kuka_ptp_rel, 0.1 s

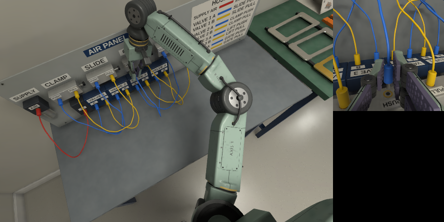R joints 46 109 -70 68 116 -104 34, 796 -21 230, 4 31 -95, 1 95 31, 13. Torso joints 599. Base. Camera 338 38 753, 42 -15 -89, -48 -88 -8

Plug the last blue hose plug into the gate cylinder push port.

PTP_REL {A1 -0.42, A2 0.01, A3 -0.11, A4 -0.82, A5 -0.22, A6 -0.16, A7 -0.42}
GRIP(0.0)
